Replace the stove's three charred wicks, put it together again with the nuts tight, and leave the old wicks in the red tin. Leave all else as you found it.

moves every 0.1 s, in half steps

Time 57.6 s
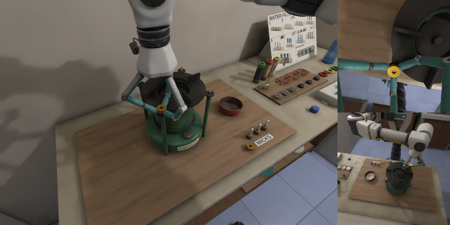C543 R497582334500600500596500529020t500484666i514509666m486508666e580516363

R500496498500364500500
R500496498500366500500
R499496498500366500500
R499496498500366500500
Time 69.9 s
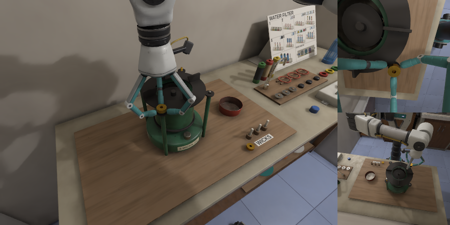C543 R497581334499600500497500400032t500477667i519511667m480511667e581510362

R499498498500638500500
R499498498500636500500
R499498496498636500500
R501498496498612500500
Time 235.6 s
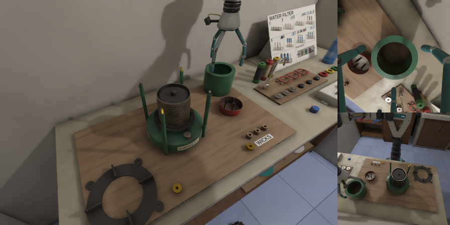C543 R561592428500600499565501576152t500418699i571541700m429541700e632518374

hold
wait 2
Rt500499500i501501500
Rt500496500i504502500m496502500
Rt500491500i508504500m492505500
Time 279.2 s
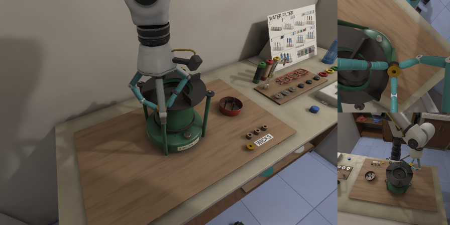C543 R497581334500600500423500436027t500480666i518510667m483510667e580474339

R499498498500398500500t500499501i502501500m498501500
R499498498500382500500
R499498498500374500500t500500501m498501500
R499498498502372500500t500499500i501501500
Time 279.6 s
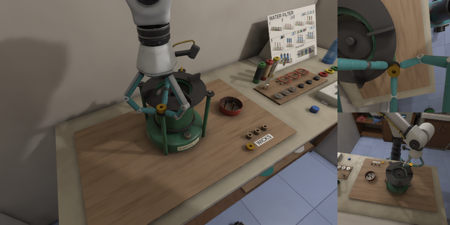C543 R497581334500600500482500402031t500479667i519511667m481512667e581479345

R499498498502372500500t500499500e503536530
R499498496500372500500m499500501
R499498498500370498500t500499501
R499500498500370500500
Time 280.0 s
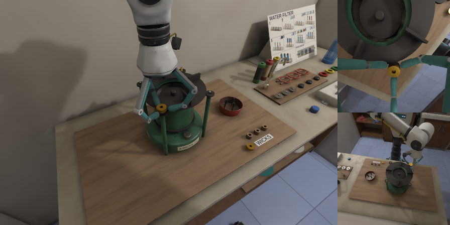C543 R497581334500600500556500417033t500477667i520511667m480512668e582486351

R499500498500370500500e501534523
R501498496500372500500
R499498496500372500500
R499498496502372500500
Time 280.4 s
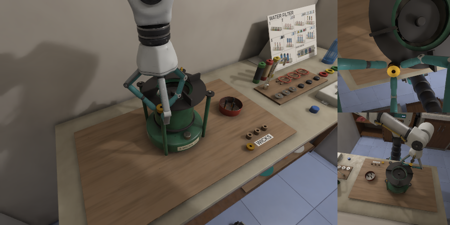C543 R497581334500600500598500479033t500477668i520511667m480512668e582491354

R499500498502370500500
R500498498500370500500
R500498498500370498500e499532514
R499498498500370498500
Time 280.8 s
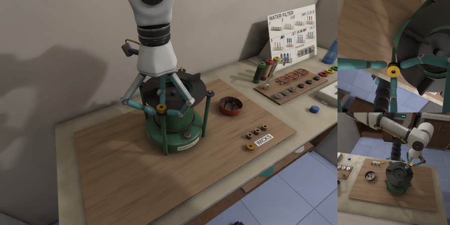C543 R497581334500600500584500554033t500477668i520511667m480512668e582497357

R499498498500370500500
R499498496500370500500e500524510
R500498498500372500500
R501498496500372500500
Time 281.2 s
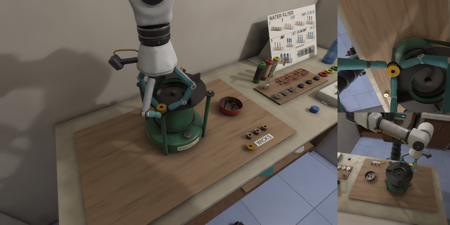C543 R497581334500600500522500597033t500477668i520511667m480512668e582501359

R499498496500370500500
R499498498500370500500
R499498498500370500500
R499498498500370498500e499520506
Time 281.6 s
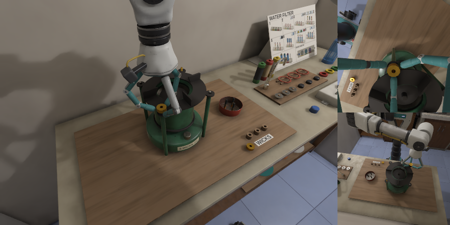C543 R497581334500600500448500585033t500477668i520511667m480512668e582506361

R499500496502370499500
R499498496502378500500
R499498496500414500500
hold
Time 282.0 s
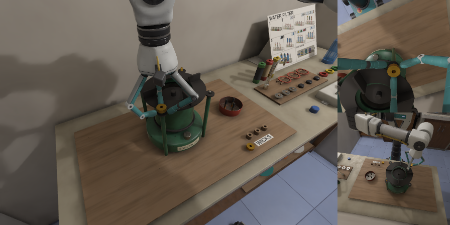C543 R497581334500600500407500537033t500477668i520511667m480512668e582509361

R499498498500486500500
R499498498
hold
Rt500503500i498499501m503498500
R500500498500502498500t500505500i496498501m504497500
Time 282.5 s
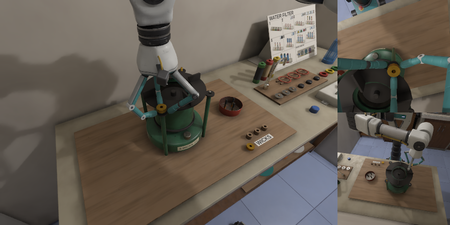C543 R497581334500600500406500534032t500478668i519511667m481511668e582509362

R499500498500506498500t500505500i496498500m504497500
R499498496500512500500t500505500i495497500m505498500
R499498498500524500500t500500499i500499500m505498500
R499498498500548500500t500504498i496498498m504498498
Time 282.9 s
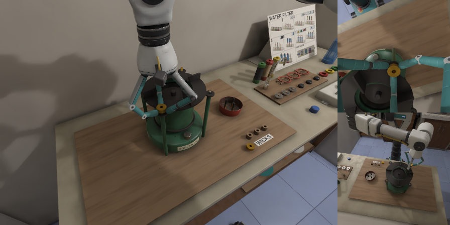C543 R497581334500600500408500540024t500482668i516509668m485509669e581509361

R499500498500576500500t500510494i489494493m509494493e501486496
R499498496500602500500t500515491i483491489m514490489
R499498496502618500500t500515491i483491490m515490490
R499496496502626500500
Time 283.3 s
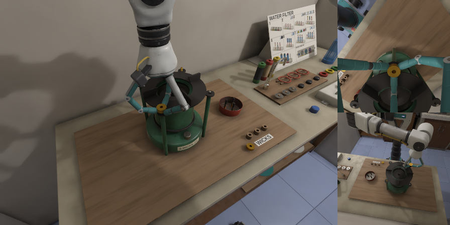C543 R497581334500600500442500581020t500484666i515508666m486508666e582507361

R499496498500628500500
R499496498500630502500e503480495
R499496498500630500500
R499496498500630500500
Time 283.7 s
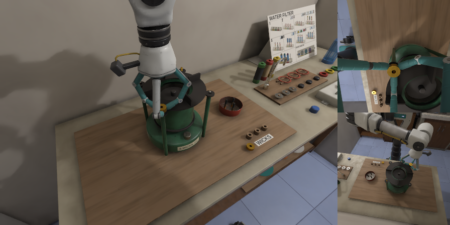C543 R497581334500600500515500599020t500483666i515508666m486508666e582503360

R499496498500630500500e500474490
R499496498500630500500
R499496498500630500500
R499496498500630500500
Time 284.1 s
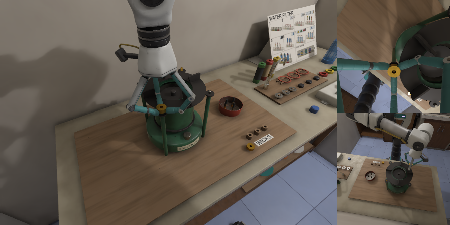C543 R497582334500600500580500560020t500484666i515509666m486509666e582498358

R498496500500630500500e501470486
R500496498500630500500
R500496498502630500500t500513493m514489491
R500496498500628500500
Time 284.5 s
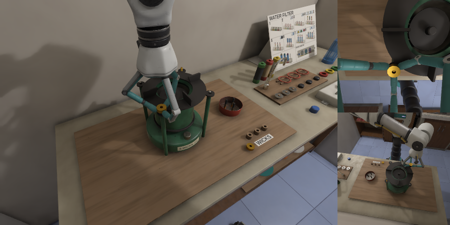C543 R497582334500600500599500487020t500484666i515509666m486508666e582493355

R500496498500628500500
R500496498500630500500e499466479
R500496498500630500500
R500496498500630500500
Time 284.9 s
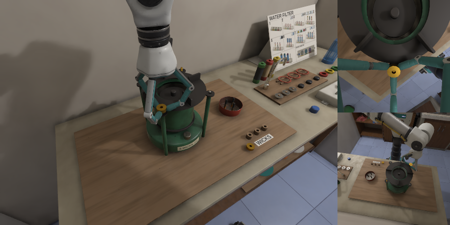C543 R497582334500600500562500421020t500484666i514509666m486508666e582487351

R500496498500630500500
R500496498500630500500
R500496498500630500500
R500496498500630500500e494462466
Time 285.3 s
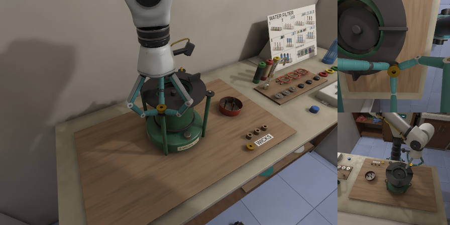C543 R497582334500600500489500401020t500484666i514509666m486508666e581482347

R500496498502630500500
R500496498502630500500
R500496498500622500500
R500496498500586502500
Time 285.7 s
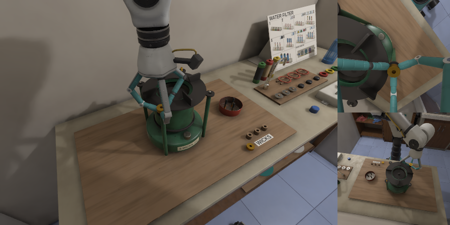C543 R497582334500600500423501436020t500484666i514509666m486508666e580474340

hold
R500496498500514500500
hold
hold
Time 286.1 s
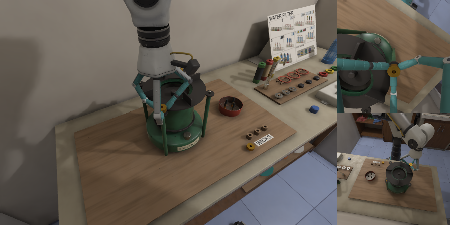C543 R497582334500600500412500453020t500484666i514509666m486508666e579473338

R500496498500498500500t500510495i488493493m511492493
R500496498500494500500t500503498i496497498m504497498
R500496498500488500500t500499500i500500501m500500501
R501496496500476500500t500499500i501500500m499500500
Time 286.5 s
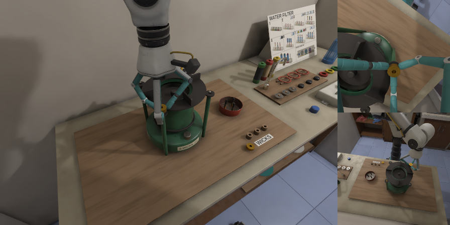C543 R497582334500600500413500450023t500482667i515509667m485508667e579473339

R501498496500450500500t500499500i501500500m499500500
R499498498500424500500t500498499i501501499m499501499
R499498498500398500500t500496499i503501499m498502499
R499498498500384500500t500497500m498502499
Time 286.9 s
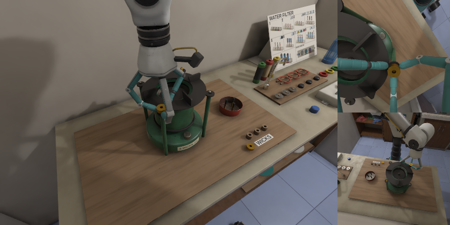C543 R497581334500600500439500421028t500479666i517511667m483510667e580477343

R499498496500374500500t500499501
R499498498500372500500t500500501m499501500
R500500498502370500500i500500501m499501501e503536530
R499500498502370500500t500499501
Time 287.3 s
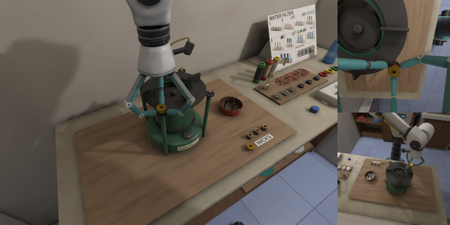C543 R497581334500600500511500401032t500478667i519511667m481511667e581484349

R501498496500370500500
R499498496500372498500
R499498498500372498500i501500500
R499498498500370500500e500532518
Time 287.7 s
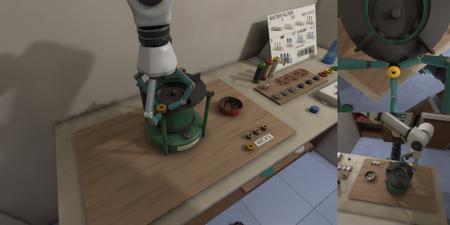C543 R497581334500600500577500436033t500477668i519511668m480511668e582490353

R499498498500370500500
R501498496500370500500
R499498496500370500500
R499498496500370500500
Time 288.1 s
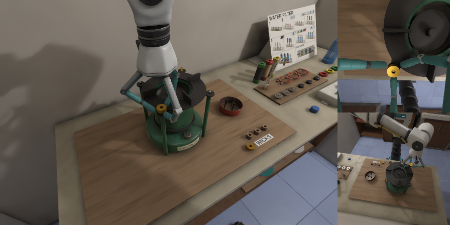C543 R497581334500600500600500509033t500477668i520511668m480511668e582495356

R499498498500370500500
R500498498500370500500e503526513
R500498498500372500500
R500498498502372500500
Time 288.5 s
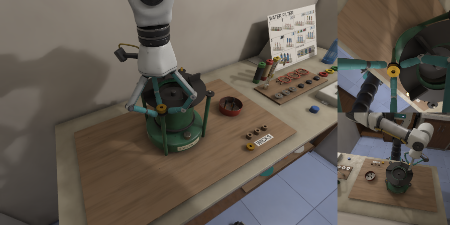C543 R497581334500600500565500576033t500477668i520511668m480511668e582500358

R499498496500370500500
R499500498500370500500
R499500498500370500500
R499500498500370500500e497520505
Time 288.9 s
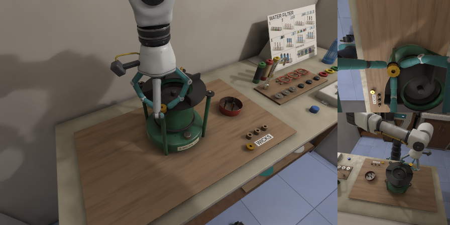C543 R497581334500600500493500600033t500477668i520511668m480511668e582505360

R499498496502370500500
R499498496500370498500
R499498496500370498500
R499498498500378498500
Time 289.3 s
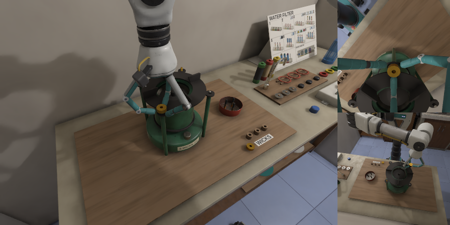C543 R497581334500600500425500566033t500477668i520511668m480511668e581508361

R499498498500414500500
R501498496500454500500
R500498498
hold
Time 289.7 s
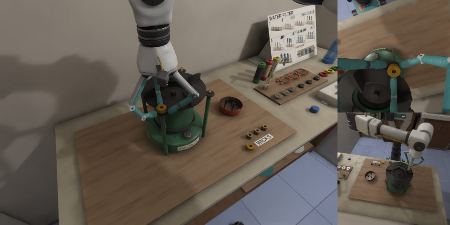C543 R497581334500600500405500533033t500477668i520511668m480511668e581510362

hold
R499498496500504500500t500503500i497499500m502499500
R499498496500506500500t500505500i495498500m504497500
R499498496500514500500t500505500m504497500
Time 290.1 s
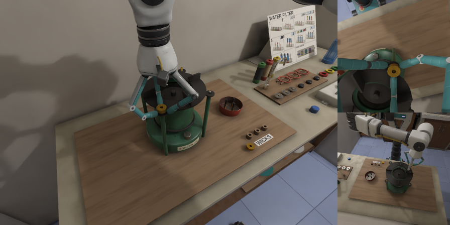C543 R497581334500600500406500534027t500480668i517510668m482510667e581510362

R499498498502524500500t500505500i496497500m504498500
R499498498502550500500t500503498i497498498m503499498
R499500498500576500500t500508495i491495495m509495495e503484497
R499500498500602500500t500513491i484492490m514491490
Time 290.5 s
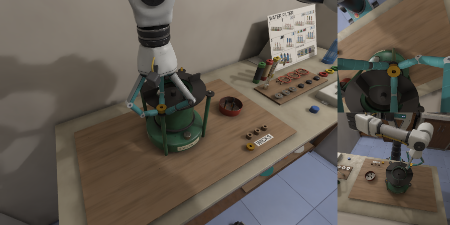C543 R497581334500600500418500557022t500483667i516508667m485509667e581509361

R499498498500616500500t500514491i483491489m516490490
R499498498500626500500i483492490m514490491
R499496498500628500500t500512493i484492491
R499496498500630500500
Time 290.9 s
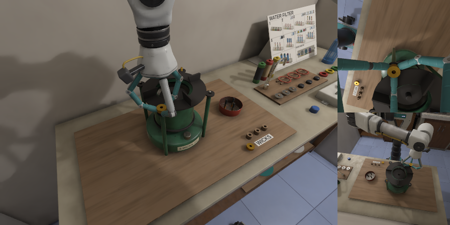C543 R497582334500600500475500597020t500484666i515508666m486509666e581505360

R500496498500630500500e506474493
R500496498500630500500
R500496498502630500500
R500496498502630500500
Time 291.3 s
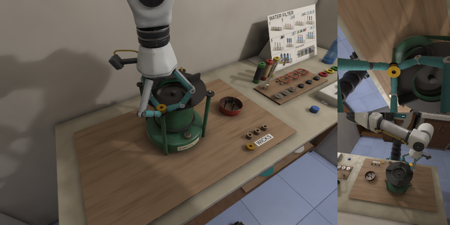C543 R497582334500600500550500586020t500484666i515508666m486509666e582501359

R500496498501630502500
R500496498500630502500
R500496498500632502500e503472488
R500496498500632500500
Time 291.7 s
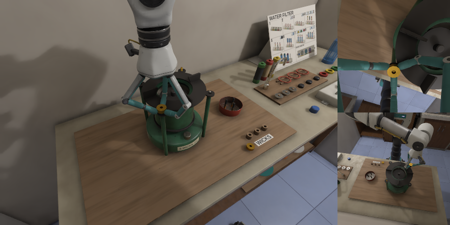C543 R497582334500600500597500526020t500484666i515508666m486509666e582497357

R500496498500630500500i484493491
R500496498500630500500
R499496498500630502500e498468481
R500496498500630500500
